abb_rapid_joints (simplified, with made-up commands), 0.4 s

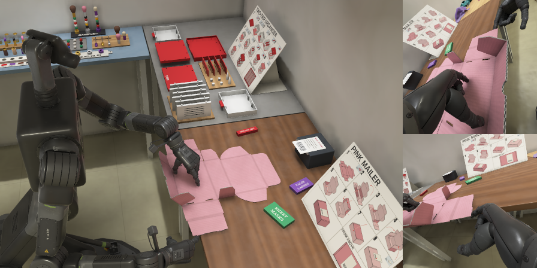R joints -18 13 22 110 73 -58 1, 362 -246 793, 19 80 -57, 98 -21 4, 53, tips 15 0 125, 15 94 126, 6 43 74, -10 40 66, -21 39 60. L joints 32 21 -46 105 37 -72 2, 434 16 814, 1 -1 -100, -64 77 -1, 66, tips 16 10 122, 15 -99 125, 6 -44 74, -10 -40 66, -21 -39 60. Torso joints 304. Base. Camera 180 -1197 2088, 19 74 -65, 97 -24 1
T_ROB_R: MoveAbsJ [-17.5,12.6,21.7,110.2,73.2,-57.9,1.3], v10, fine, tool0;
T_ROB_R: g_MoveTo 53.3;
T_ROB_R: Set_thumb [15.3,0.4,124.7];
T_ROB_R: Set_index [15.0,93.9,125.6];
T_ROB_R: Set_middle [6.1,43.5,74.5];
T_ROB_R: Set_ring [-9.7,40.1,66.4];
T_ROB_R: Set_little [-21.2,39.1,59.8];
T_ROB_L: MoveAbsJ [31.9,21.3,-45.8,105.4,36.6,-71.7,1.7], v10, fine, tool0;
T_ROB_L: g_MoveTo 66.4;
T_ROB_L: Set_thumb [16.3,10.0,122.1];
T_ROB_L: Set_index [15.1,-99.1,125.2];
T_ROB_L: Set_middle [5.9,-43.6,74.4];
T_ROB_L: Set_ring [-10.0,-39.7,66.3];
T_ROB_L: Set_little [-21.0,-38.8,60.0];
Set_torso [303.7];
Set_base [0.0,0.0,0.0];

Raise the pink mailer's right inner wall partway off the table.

T_ROB_R: MoveAbsJ [-25.8,10.6,14.2,116.6,70.0,-31.6,-2.1], v100, fine, tool0;
T_ROB_R: g_MoveTo 53.6;
T_ROB_R: Set_thumb [15.3,0.1,124.7];
T_ROB_R: Set_index [15.1,94.0,125.6];
T_ROB_R: Set_middle [6.1,43.5,74.6];
T_ROB_R: Set_ring [-9.8,40.1,66.5];
T_ROB_R: Set_little [-20.9,39.2,60.0];
T_ROB_L: MoveAbsJ [32.3,21.9,-47.0,104.8,36.9,-71.1,2.2], v20, fine, tool0;
T_ROB_L: g_MoveTo 51.0;
T_ROB_L: Set_thumb [18.8,8.0,122.9];
T_ROB_L: Set_index [16.1,-91.3,127.2];
T_ROB_L: Set_middle [5.9,-43.6,74.3];
T_ROB_L: Set_ring [-10.2,-39.8,66.2];
T_ROB_L: Set_little [-20.6,-38.7,59.9];
